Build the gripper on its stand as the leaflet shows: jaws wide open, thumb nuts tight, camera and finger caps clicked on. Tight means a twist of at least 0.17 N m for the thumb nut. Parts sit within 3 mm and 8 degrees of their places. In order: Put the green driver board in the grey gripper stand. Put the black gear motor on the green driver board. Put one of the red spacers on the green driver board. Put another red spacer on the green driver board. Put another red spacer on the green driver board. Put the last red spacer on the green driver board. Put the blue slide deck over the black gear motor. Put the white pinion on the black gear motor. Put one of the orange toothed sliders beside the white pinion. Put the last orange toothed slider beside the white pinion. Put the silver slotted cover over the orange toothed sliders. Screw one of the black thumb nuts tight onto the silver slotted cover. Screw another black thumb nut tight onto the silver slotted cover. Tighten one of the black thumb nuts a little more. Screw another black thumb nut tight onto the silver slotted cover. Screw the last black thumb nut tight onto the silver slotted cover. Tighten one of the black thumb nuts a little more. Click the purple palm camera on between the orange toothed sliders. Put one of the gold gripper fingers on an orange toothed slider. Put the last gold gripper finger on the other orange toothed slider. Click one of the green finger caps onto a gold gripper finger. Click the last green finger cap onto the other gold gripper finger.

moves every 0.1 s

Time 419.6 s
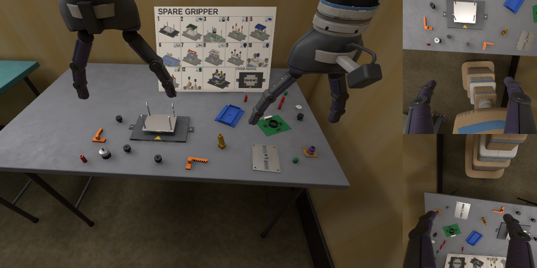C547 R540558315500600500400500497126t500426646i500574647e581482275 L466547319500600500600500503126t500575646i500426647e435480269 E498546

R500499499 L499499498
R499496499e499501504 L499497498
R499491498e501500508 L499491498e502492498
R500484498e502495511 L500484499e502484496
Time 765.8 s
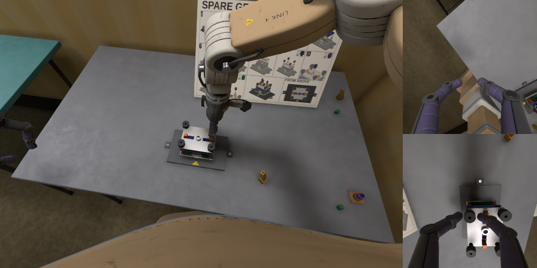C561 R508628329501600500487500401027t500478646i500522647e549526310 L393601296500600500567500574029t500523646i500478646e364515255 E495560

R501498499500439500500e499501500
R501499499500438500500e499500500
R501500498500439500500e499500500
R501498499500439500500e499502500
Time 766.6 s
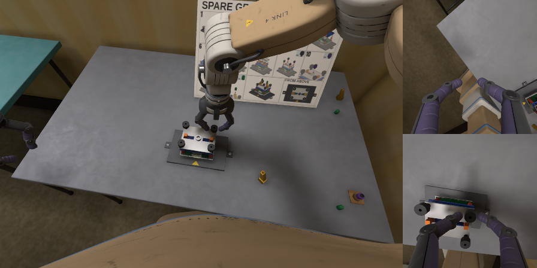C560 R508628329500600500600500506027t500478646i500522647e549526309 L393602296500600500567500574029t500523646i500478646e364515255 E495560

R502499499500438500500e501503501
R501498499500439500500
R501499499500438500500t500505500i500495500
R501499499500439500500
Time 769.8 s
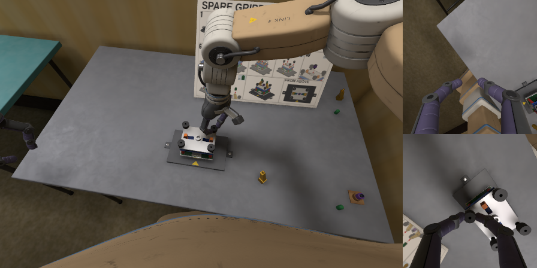C561 R508629329501600500416500446016t500484646i500516646e553536311 L393602296500600500567500574029t500523646i500478646e363515255 E495560

R500498499501561500500e497498499
R500497499500560501500e498497501
R500498499500562501500e500501500
R501498499500561500500e498501500
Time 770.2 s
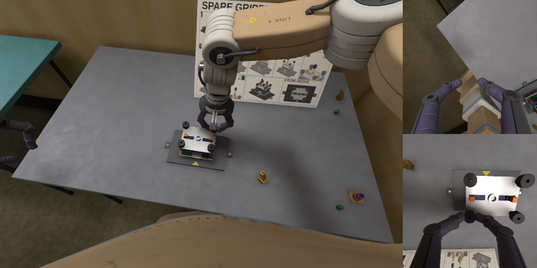C561 R508629329500600499404500530016t500484646i500516646e553536311 L393602296500600500567500574029t500523646i500478646e364515255 E495560

R501498499500562500500e499503500
R501498499501562500500t500513494i500482492e500500499
R501498499501561500500t500505498i500494498
R501498499500557500500t500499500i500501500
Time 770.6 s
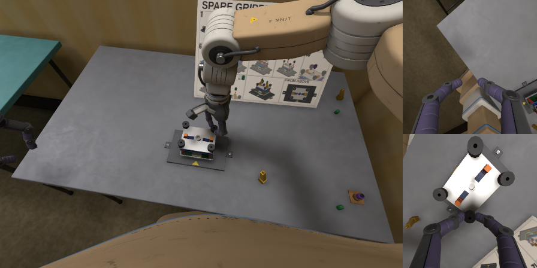C561 R508629329500600500462500593017t500483646i500516646e553537311 L393602296500600500567500574029t500523646i500478646e364515255 E495560

R501498499500536501500t500497500i500503500
R502498499500510500500t500495500i500504500
R502498499500478500500
R501499499500454500500e494489499
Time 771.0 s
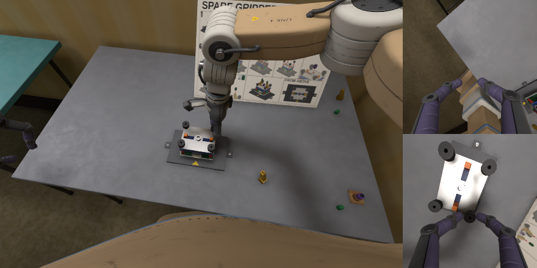C561 R508629329500600499480501598026t500478646i500520647e554538311 L393602296500600500567500574029t500523646i500478646e364515255 E495560

R501499499500442500500
R501498499500439500500
R501498498500439501500
R501499499500439501500e494486498
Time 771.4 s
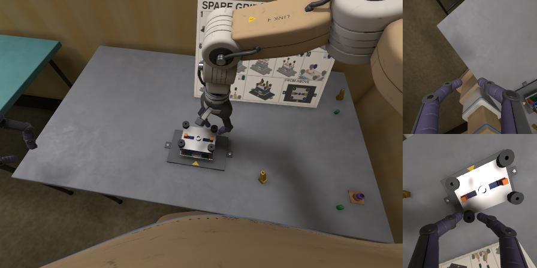C561 R508629329500600500413500550027t500478646i500521647e552533311 L393602296500600500567500574029t500523646i500478646e364515255 E495560

R502499499500438500500
R502498499500438500500
R501498498500439500500
R501499499500438500500e494494498
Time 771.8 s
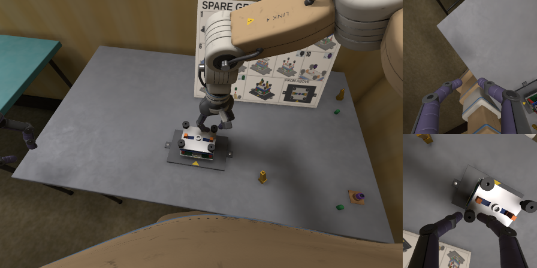C561 R508629329500600500407500464027t500478646i500521647e550527310 L393602296500600500567500574029t500523646i500478646e364515255 E495560

R501499499500438500500e496499499
R502499499500438500500e499500500
R502499499500438500500e499502500
R501499499500437500500
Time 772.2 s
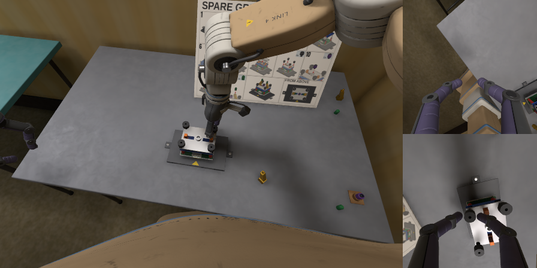C561 R508629329500600500468500405027t500478646i500521647e549527310 L393602296500600500567500574029t500523646i500478646e364515255 E495560

R501498498500438500500e499500500
R501498498500439500500e501502501
R502499499500440500500e501503501
R501499499500438500500e499502500
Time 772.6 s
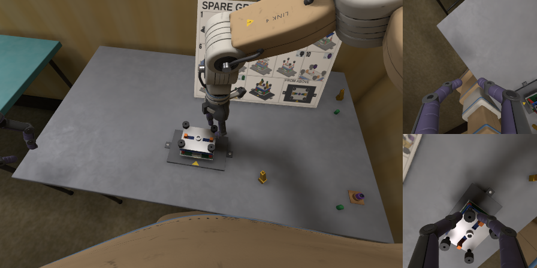C561 R508629329500600500552500415027t500478646i500521647e549527310 L393602296500600500567500574029t500523646i500478646e364515255 E495560

R501499499500437500500e499501500
R501499499500437500500e497501499
R501498499500438500500e499500500
R501498499500438501500e500501500
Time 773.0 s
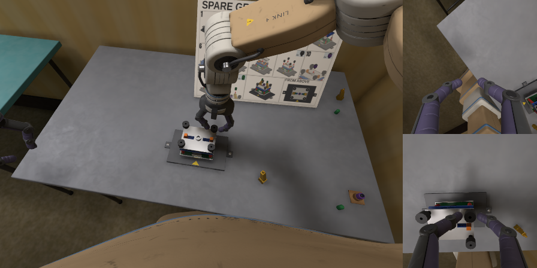C560 R508628329500600500599500488027t500478646i500521647e549526310 L393602296500600500567500574029t500523646i500478646e364515255 E495560

R501499499500439501500e500499500
R501499499500438500500e498501500
R501499499500438500500e498501500
R501498499500439500500t500505500i500495500
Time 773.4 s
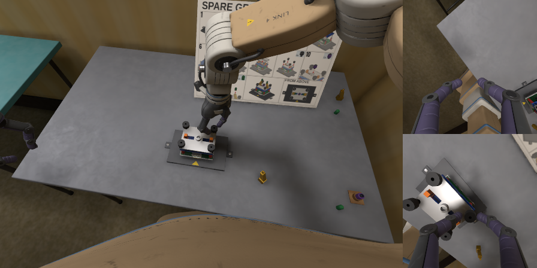C560 R508629329500600500573500568027t500478646i500521647e549526310 L393602296500600500567500574029t500523646i500478646e364515255 E495560

R501499499500438500500
R501498499500442500500t500505500i500495500
R501499499500464500500t500501500i500499500
Rt500507497i500489496
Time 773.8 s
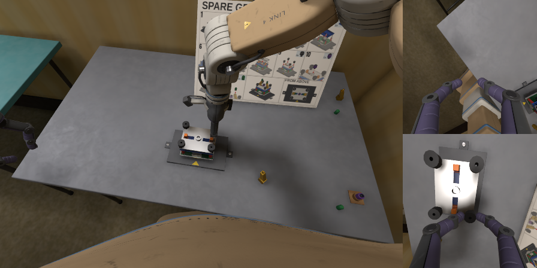C560 R508629329500600500507500600020t500482647i500518647e546522308 L393602296500600500567500574029t500523646i500478646e364515255 E495560

R501499499500498501500t500513494i500480491
Rt500512495i500482492
R502498499t500507498i500489496
hold
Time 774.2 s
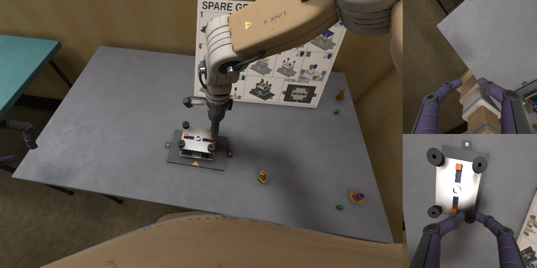C561 R508629329500600500505500600017t500483646i500516646e547522308 L393602296500600500567500574029t500523646i500478646e364515255 E495560

R501498499500504500500
R501498499500523500500t500507497
R502498499500544500500
R502498498500555500500t500508497i500488496
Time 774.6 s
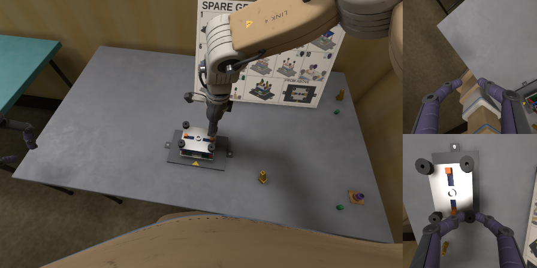C561 R508629329500600500535501594017t500483646i500517646e548524309 L393602296500600500567500574029t500523646i500478646e364515255 E495560

R501498498500558500500t500510496i500485494
R501498498500558500500t500512495i500483493
R501498498500558500500t500513494i500480491
R501498498500556500500t500514494i500478490
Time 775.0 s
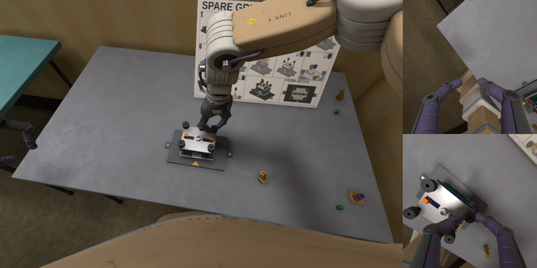C561 R508629329499600500592501538016t500484645i500517646e551529310 L393602296500600500567500574029t500523646i500478646e364515255 E495560

R501498498500557500500t500516493i500475488
R501498498500557500500
R501498498500557500500i500476489
R501498498500557500500
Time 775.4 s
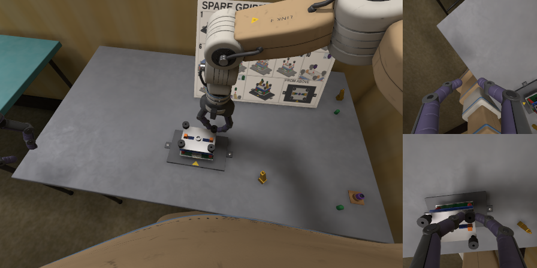C561 R508629329500600500591500459016t500484645i500516646e553535311 L393602296500600500567500574029t500523646i500478646e364515255 E495560

R500498498500558500500e497506500
R500498498500556500500e496499499
R500498498500556500500t500512495i500482492e496498499
R500498498500557500500t500504499i500494498e497501499
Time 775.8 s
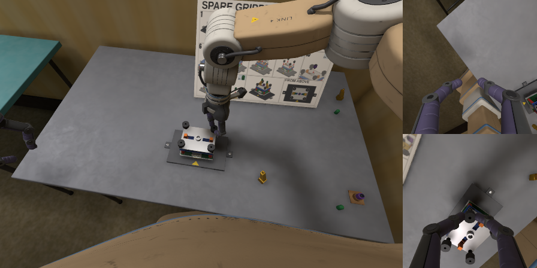C561 R508629329500600500531500405016t500484645i500516646e553536311 L393602296500600500567500574029t500523646i500478646e363515255 E495560

R500498498500553500500t500499500i500501500
R500498499500535500500t500497500i500503500
R501498499500509500500t500497500i500503500
R501499499500478500500
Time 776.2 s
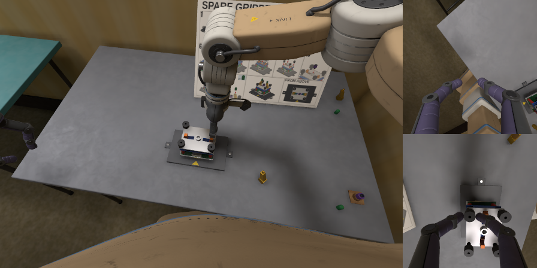C561 R508629329500600500483500401023t500480646i500519646e553537311 L393602296500600500567500574029t500523646i500478646e364515255 E495560

R502499499500454500500
R501498499500442500500i500502500
R501498498500440500500t500499500
R501499499500440501500
